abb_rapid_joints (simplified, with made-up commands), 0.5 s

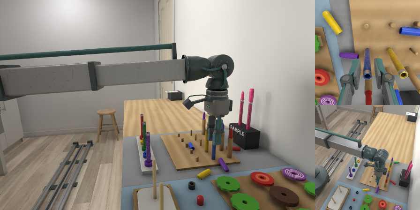R joints 6 93 226 232 0 -93 -7, 963 -96 904, 0 0 -100, -2 100 0, 24. Torso joints 596. Base. Camera 701 -599 1141, 15 96 -22, 99 -15 -2
MoveAbsJ [6.0,92.8,226.4,231.8,0.1,-92.6,-7.3], v10, fine, tool0;
g_MoveTo 23.6;
Set_torso [596.2];
Set_base [0.0,0.0,0.0];

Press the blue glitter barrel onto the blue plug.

MoveAbsJ [6.0,92.7,226.3,231.7,0.1,-92.5,-7.3], v10, fine, tool0;
g_MoveTo 0.0;
